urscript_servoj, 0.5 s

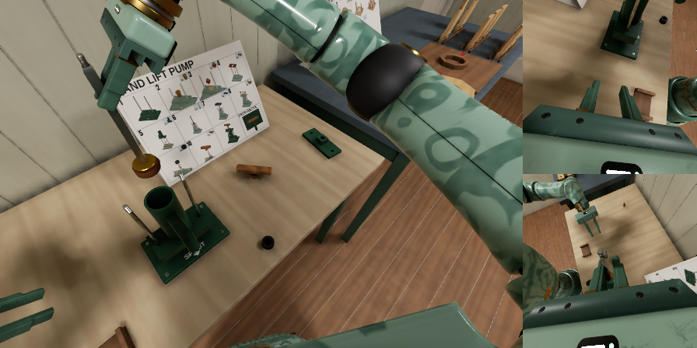R joints 93 2 -58 73 -108 101 -71, 466 133 399, -24 65 -72, 94 35 1, 12. L joints -39 41 37 127 -112 79 -82, 297 354 118, 41 -58 -71, -81 -58 0, 36. Torso joints 315. Base. Head -12 52. Camera 149 -15 584, 60 -13 -79, -21 -98 0
servoj([1.6167, 0.0310, -1.0192, 1.2706, -1.8839, 1.7681, -1.2319]) # right
rq_move(228) # right
servoj([-0.6870, 0.7167, 0.6531, 2.2211, -1.9488, 1.3842, -1.4295]) # left
rq_move(172) # left
set_torso([0.315])
set_base([0.000, 0.000, 0.0000])
set_head([-0.2105, 0.9077])

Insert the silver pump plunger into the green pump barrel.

servoj([1.5620, 0.0569, -1.0247, 1.3903, -1.8541, 1.8273, -1.3220]) # right
rq_move(255) # right
servoj([-0.6890, 0.7157, 0.6565, 2.2229, -1.9475, 1.3852, -1.4304]) # left
set_base([0.000, 0.000, 0.0001])
